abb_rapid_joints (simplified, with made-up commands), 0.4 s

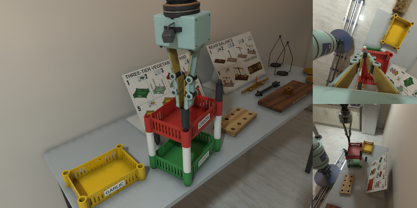R joints -19 9 132 0 40 96, 482 154 343, 0 0 -100, 98 22 0, 14. Torso joints 149. Base. Camera 21 591 683, 71 -51 -48, -62 -78 -9
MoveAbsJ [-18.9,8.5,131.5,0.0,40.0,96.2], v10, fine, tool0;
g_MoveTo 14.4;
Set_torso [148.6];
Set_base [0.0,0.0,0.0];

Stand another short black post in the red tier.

MoveAbsJ [-18.9,9.8,132.6,0.0,37.5,96.2], v40, fine, tool0;
g_MoveTo 0.2;
Set_base [0.0,-0.1,0.0];
